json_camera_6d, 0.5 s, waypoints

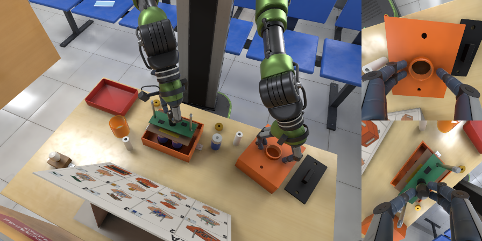R -27 -21 678, 0 53 85, -39 -78 48, 23, tips 0 -21 145, 12 20 147, -12 20 147. L 287 95 680, 2 57 82, 73 56 -40, 59, tips 0 38 146, 12 -37 146, -12 -38 146. Base. Camera 693, -2 -57 -82
{"right": {"position": [-0.027, -0.021, 0.678], "rotation": [-0.921, 0.330, -0.209, -0.391, -0.784, 0.483], "gripper": 0.023, "thumb": [0.000, -0.021, 0.145], "index": [0.012, 0.020, 0.147], "middle": [-0.012, 0.020, 0.147]}, "left": {"position": [0.287, 0.095, 0.680], "rotation": [0.688, -0.604, 0.403, 0.726, 0.560, -0.399], "gripper": 0.059, "thumb": [0.000, 0.038, 0.146], "index": [0.012, -0.037, 0.146], "middle": [-0.012, -0.038, 0.146]}, "base": [0.000, 0.000, 0.000]}

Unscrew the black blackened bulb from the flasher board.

{"right": {"position": [-0.026, -0.021, 0.679], "rotation": [-0.236, 0.802, -0.549, -0.971, -0.219, 0.099], "gripper": 0.003, "thumb": [0.000, 0.001, 0.136], "index": [0.012, 0.003, 0.140], "middle": [-0.012, 0.003, 0.141]}, "left": {"position": [0.288, 0.096, 0.681], "rotation": [0.688, -0.603, 0.403, 0.726, 0.563, -0.395], "gripper": 0.060, "thumb": [0.000, 0.038, 0.146], "index": [0.012, -0.037, 0.147], "middle": [-0.012, -0.038, 0.146]}, "base": [0.000, 0.000, 0.000]}
